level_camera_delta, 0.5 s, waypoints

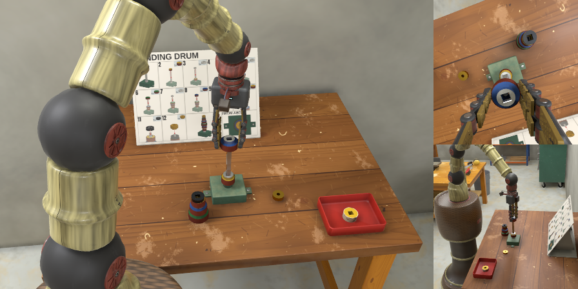R 41 776 955, 0 100 0, -99 0 17, 48. Camera 1783, 1 64 77, 100 -1 0

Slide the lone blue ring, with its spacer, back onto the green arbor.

R500549500500500500491
